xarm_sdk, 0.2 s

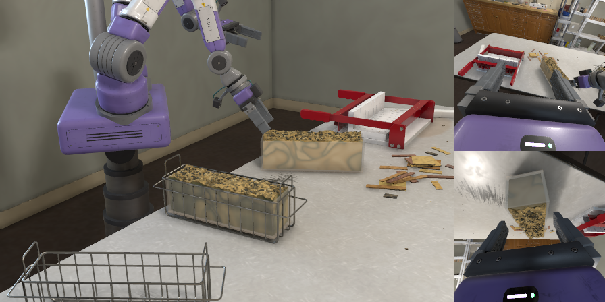R 431 -121 131, 55 -20 -81, 29 96 -4, 94. L 443 178 331, 78 -58 -25, -61 -79 -6, 94. Camera 122 -1645 629, 12 93 -35, 99 -14 -4
right.set_servo_cartesian([430.9, -120.9, 131.2, -177.5, 35.6, 164.6])
right.set_gripper_position(848)
left.set_servo_cartesian([443.4, 178.3, 330.7, -166.5, -75.0, -50.5])
left.set_gripper_position(850)

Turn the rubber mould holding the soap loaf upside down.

right.set_servo_cartesian([399.3, -112.9, 116.6, -179.3, 40.0, 163.5])
left.set_servo_cartesian([443.6, 178.5, 330.3, -166.5, -75.0, -50.4])
